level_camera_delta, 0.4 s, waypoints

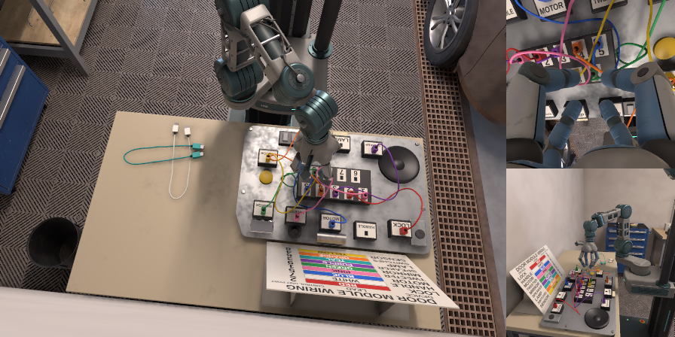R 184 897 382, 17 99 -4, -43 11 89, 42, tips 0 -31 157, 31 0 157, 0 30 158, -30 0 157. Base. Camera 1074, 1 93 38, 100 -1 0

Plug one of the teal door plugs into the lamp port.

R338501541515544488499i500500500m500499500r501500500 B500500500
